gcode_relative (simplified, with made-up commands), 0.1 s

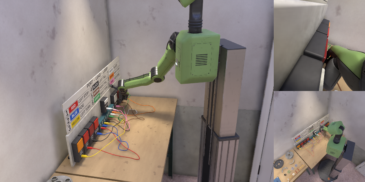R 411 -619 47, 25 -8 -97, -44 -90 -4, 6, tips 15 31 107, 18 59 110, 7 46 62, -10 43 56. Base. Camera 453 1154 877, -9 -92 -39, -99 11 -4

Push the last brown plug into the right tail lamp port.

G91 G1 X-9.2 Y2.7 Z16.3 A-1.8 B0.7 C0.0 S21.2
M100 (thumb) 0.0 -7.5 0.2
M100 (index) -1.0 7.3 -1.0
M100 (middle) 0.0 -1.0 4.0
M100 (ring) 0.0 0.0 3.0
